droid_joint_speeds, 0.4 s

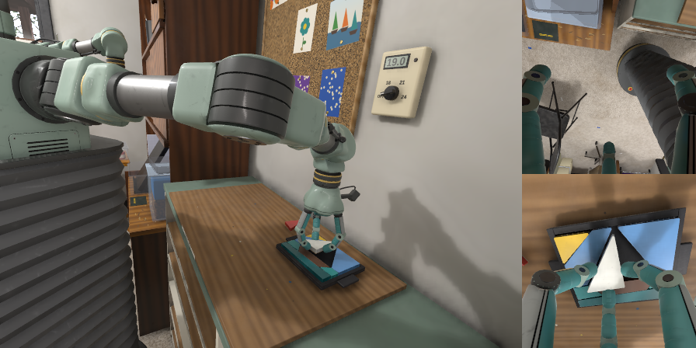R joints 70 98 -86 90 -112 87 -51, 282 -654 55, 0 0 -100, -96 -29 0, 33, tips 0 -25 146, 22 12 146, -21 12 146. L joints 110 40 -83 113 -114 128 -60, 417 175 296, 0 0 -100, 0 -100 0, 142, tips 0 82 147, 71 -41 147, -71 -41 147. Torso joints 395. Base. Camera -256 -720 374, 88 37 -29, 41 -91 8

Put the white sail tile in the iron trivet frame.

[-0.01, 0.00, -0.02, 0.00, 0.01, -0.04, 0.02, 0.87, 0.000, -0.003, 0.000, 0.000, 0.000, 0.000, -0.003, 0.003, 0.002, 0.00, 0.00, 0.00, 0.00, 0.00, 0.00, 0.00, 0.00, 0.000, 0.000, 0.000, 0.000, 0.000, 0.000, 0.000, 0.000, 0.000, 0.000, 0.000, 0.000, 0.000]
